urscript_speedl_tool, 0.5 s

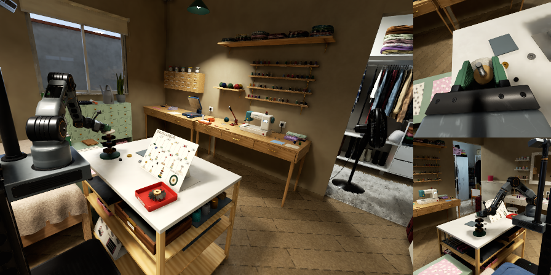R -710 415 1347, 68 35 64, 68 1 -73, 38. Base. Camera 1428, 3 31 95, 100 -8 0

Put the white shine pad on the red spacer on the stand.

speedl(in_tool([0.000, 0.000, -0.001, 0.00, 0.00, 0.00]), a=5)
rq_move(103)
set_base([0.000, 0.000, 0.000])
